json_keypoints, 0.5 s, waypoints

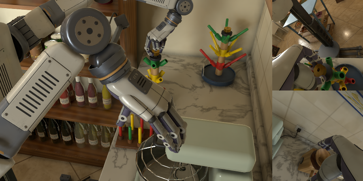R 619 -87 555, 0 0 -100, 100 0 0, 96, tips 15 -12 123, 21 106 124, 4 106 125, -13 107 122, -28 104 102. L 421 588 298, 0 0 -100, 72 70 0, 26, tips 16 -25 124, 25 -66 125, 6 -67 125, -10 -43 56, -22 -41 51. Base. Camera 740 -461 969, -28 72 -63, 93 36 -1
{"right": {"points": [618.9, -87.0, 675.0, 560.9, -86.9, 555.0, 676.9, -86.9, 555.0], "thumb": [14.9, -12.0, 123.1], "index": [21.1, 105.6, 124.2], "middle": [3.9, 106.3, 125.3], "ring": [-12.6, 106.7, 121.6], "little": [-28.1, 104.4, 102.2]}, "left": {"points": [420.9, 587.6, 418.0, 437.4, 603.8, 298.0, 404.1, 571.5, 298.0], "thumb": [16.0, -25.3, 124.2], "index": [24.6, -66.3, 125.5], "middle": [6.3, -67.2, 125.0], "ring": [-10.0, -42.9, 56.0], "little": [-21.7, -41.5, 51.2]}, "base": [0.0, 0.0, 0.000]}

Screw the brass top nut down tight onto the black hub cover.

{"right": {"points": [618.9, -86.5, 675.1, 560.8, -86.5, 555.1, 676.8, -86.5, 555.1]}, "left": {"points": [419.5, 588.2, 417.7, 414.3, 615.1, 297.8, 424.3, 562.3, 297.6], "thumb": [16.0, -22.5, 124.3], "index": [24.5, -72.2, 125.5], "middle": [6.3, -70.1, 125.0], "ring": [-10.3, -42.4, 56.3], "little": [-21.1, -40.7, 51.9]}}
